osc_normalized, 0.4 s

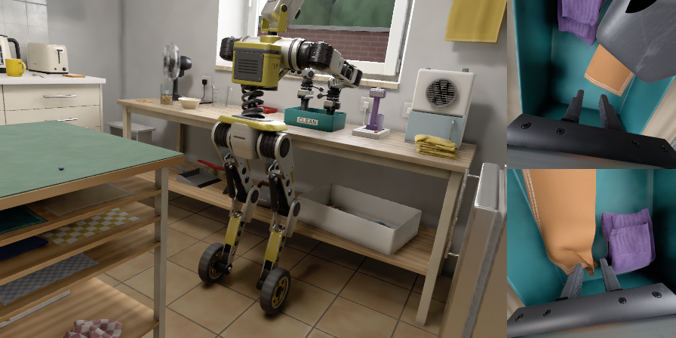R 566 -94 820, 0 0 -100, 100 2 0, 32. L 581 72 856, 0 0 -100, -100 -1 0, 29. Base. Camera -1403 -869 1121, 81 51 -28, 55 -83 8

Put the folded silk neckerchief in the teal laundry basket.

[0.001, 0.005, -0.041, 0.000, 0.000, 0.000, 0.42, 0.000, 0.000, 0.000, 0.000, 0.000, 0.000, 0.47, 0.000, 0.000, 0.000]
